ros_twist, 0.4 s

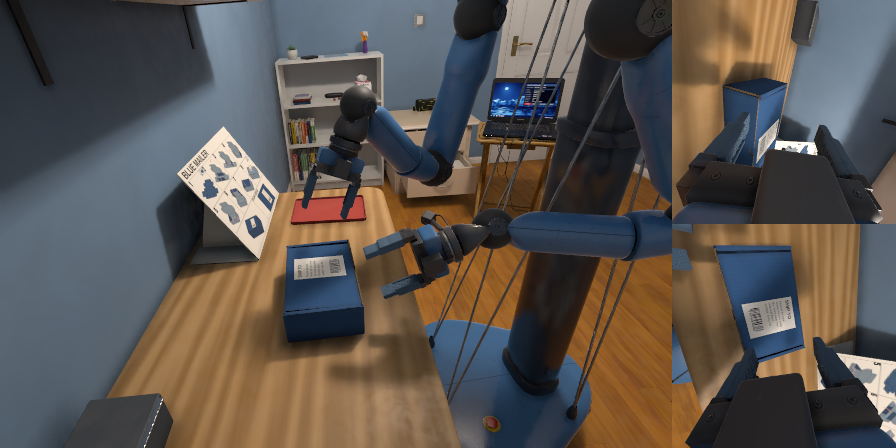R 495 0 202, 40 16 -90, 92 -3 40, 79. L 415 165 134, 95 -4 -32, 32 -2 95, 94. Base. Camera 544 705 565, -8 -86 -50, -99 14 -7

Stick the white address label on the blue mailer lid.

right_twist: {linear: {x: 0.003, y: -0.004, z: 0.007}, angular: {x: -0.01, y: -0.05, z: 0.00}}
right_gripper: {position: 0.094}
left_twist: {linear: {x: 0.000, y: 0.012, z: 0.008}, angular: {x: 0.00, y: 0.00, z: 0.00}}
left_gripper: {position: 0.094}
cmd_vel: {linear: {x: 0.000, y: 0.000}, angular: {z: 0.000}}
